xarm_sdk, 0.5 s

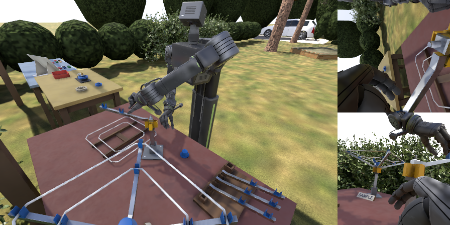R 352 230 117, 18 78 -61, 80 25 55, 40, tips 12 13 104, 20 65 105, 5 65 105, -8 34 56, -17 33 50. L 554 203 273, 62 -38 -69, 51 86 -2, 27, tips 13 -20 105, 20 -59 106, 6 -59 106, -8 -34 56, -18 -33 50. Base. Camera 719 836 641, -44 -74 -52, -86 50 1
right.set_servo_cartesian([352.0, 230.2, 116.7, 137.7, -34.9, 135.0])
right.set_gripper_position(419)
right.move_thumb(12.5, 13.0, 104.2)
right.move_index(19.8, 65.4, 105.1)
right.move_middle(5.1, 65.4, 104.8)
right.move_ring(-8.2, 33.8, 55.6)
right.move_little(-17.5, 33.2, 49.8)
left.set_servo_cartesian([554.0, 203.3, 273.5, -178.7, 46.2, 150.4])
left.set_gripper_position(282)
left.move_thumb(12.5, -19.6, 104.8)
left.move_index(19.5, -59.2, 106.0)
left.move_middle(5.5, -58.8, 105.7)
left.move_ring(-8.3, -33.7, 55.6)
left.move_little(-18.0, -32.9, 49.6)
base.move(0.0, 0.0, 0.0)

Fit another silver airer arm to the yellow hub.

right.set_servo_cartesian([352.0, 230.3, 116.7, 137.8, -34.9, 134.9])
right.set_gripper_position(423)
right.move_thumb(12.6, 12.2, 104.5)
right.move_index(19.7, 65.4, 105.4)
right.move_middle(5.2, 65.8, 105.4)
right.move_ring(-8.3, 33.8, 55.9)
right.move_little(-18.1, 33.1, 49.4)
left.set_servo_cartesian([530.8, 251.1, 286.5, -177.8, 44.1, 166.0])
left.set_gripper_position(285)
left.move_thumb(12.7, -19.6, 104.8)
left.move_middle(5.5, -58.9, 105.6)
left.move_ring(-8.8, -33.4, 54.9)
left.move_little(-17.7, -33.0, 49.8)
